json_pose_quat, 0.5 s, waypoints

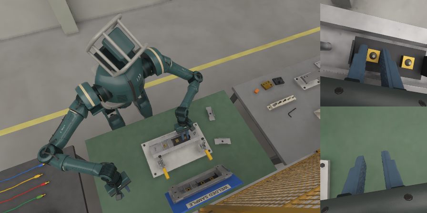R 529 -324 1016, 42 0 -91, 1 -100 1, 25. L 475 153 889, 47 -12 -87, -26 -97 -1, 21. Base. Camera 655 -239 2067, -34 30 -89, 61 79 3
{"right": {"position": [0.529, -0.324, 1.016], "rotation": [0.003, 0.976, 0.005, 0.217], "gripper": 0.025}, "left": {"position": [0.475, 0.153, 0.889], "rotation": [0.031, 0.959, -0.128, 0.249], "gripper": 0.021}, "base": [0.000, 0.000, 0.000]}

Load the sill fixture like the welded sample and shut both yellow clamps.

{"right": {"position": [0.529, -0.324, 1.017], "rotation": [-0.001, 0.976, 0.010, 0.216]}, "left": {"position": [0.475, 0.153, 0.898], "rotation": [0.029, 0.960, -0.121, 0.250], "gripper": 0.025}}
